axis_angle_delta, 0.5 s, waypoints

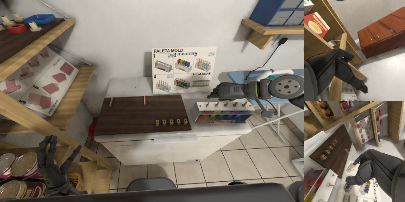R 428 -297 221, 48 4 -87, 17 98 13, 25, tips 12 13 105, 13 65 105, 5 36 62, -8 33 56, -18 32 50. L 262 269 215, 99 -15 6, 1 -30 -95, 81, tips 13 10 103, 18 -89 104, 3 -90 105, -11 -90 102, -24 -88 86. Base. Head -3 50. Camera 127 -5 585, 64 -3 -77, -5 -100 0

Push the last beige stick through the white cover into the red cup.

done
